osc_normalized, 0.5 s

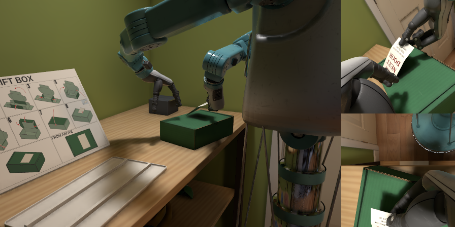R 373 -87 942, 75 -59 -31, -37 2 -93, 0, tips 15 43 125, 17 54 126, 6 44 66. L 466 45 936, -24 1 -97, 15 99 -3, 96, tips 15 12 123, 21 -102 125, 4 -106 125. Base. Camera -241 882 1181, 62 -75 -24, -77 -64 0

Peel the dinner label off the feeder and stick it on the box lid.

[-0.029, -0.009, -0.152, 0.009, 0.077, 0.014, 1.00, 0.005, -0.007, -0.001, 0.000, 0.000, 0.000, 0.000, 0.000, 0.000, -0.057, -0.325, -0.078, 0.000, 0.000, 0.000, -1.00, 0.000, 0.000, 0.000, 0.000, 0.000, 0.000, 0.000, 0.000, 0.000, 0.000, 0.000, 0.000]
